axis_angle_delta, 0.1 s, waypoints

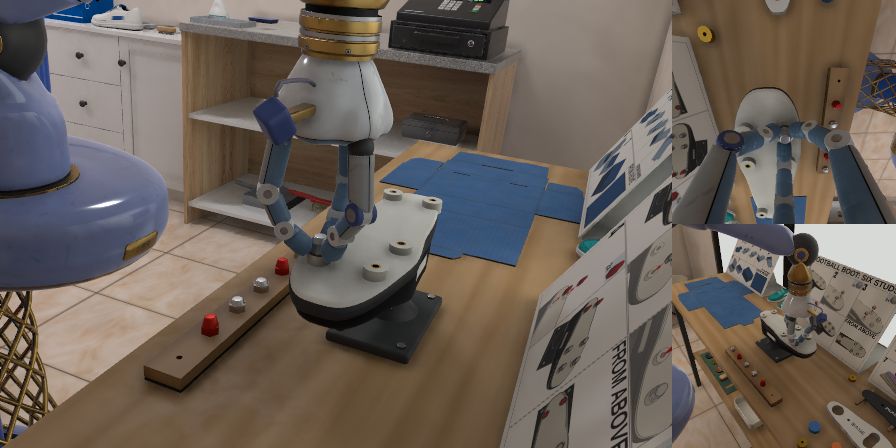R 522 -87 149, -1 0 -100, -85 52 1, 12, tips 0 -13 146, 14 7 146, -12 7 146. Base. Camera 703 -518 356, -34 86 -38, 91 40 8

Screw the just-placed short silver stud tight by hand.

position: 0.0 0.0 0.0; rotation: -0.02 0.04 -1.00 3.7; gripper: 0.0; thumb: 0.0 0.6 -0.3; index: -0.7 -0.4 -0.4; middle: 0.6 -0.5 -0.4
base: 0.0 0.0 0.0
